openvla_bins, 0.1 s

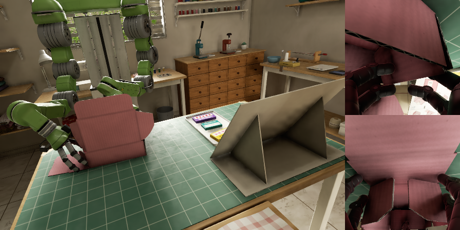R -344 156 773, 64 65 42, -20 -39 90, 118, tips 23 -70 142, 18 64 146, -18 77 145, -18 -69 146. L -119 78 796, 61 78 -16, 65 -38 65, 24, tips 18 22 131, 18 -19 130, -18 -17 130, -18 16 130. Base. Camera 453, -9 -91 -41

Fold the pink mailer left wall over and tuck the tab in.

128 128 128 128 128 128 208 126 134 130 128 128 128 128 128 128 128 128 128 128 128 128 128 128 128 47 128 128 128 128 128 128 128 128 128 128 128 128 128 128 128
